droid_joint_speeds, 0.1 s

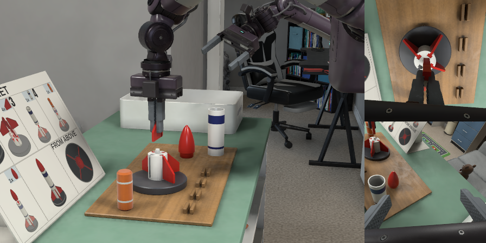R joints -32 59 50 134 -61 8 -129, 443 -269 263, 64 57 -52, 76 -57 32, 110. L joints 118 28 -128 91 -65 24 -129, 534 170 153, 0 0 -100, -99 16 0, 4. Torso joints 714. Camera 262 1340 459, 17 -96 -24, -98 -18 0

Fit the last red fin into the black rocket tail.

[0.00, 0.00, 0.00, 0.00, 0.00, 0.00, 0.00, 0.00, 0.00, -0.17, -0.41, -0.36, 0.34, 0.23, -1.88, 1.00, -0.001]
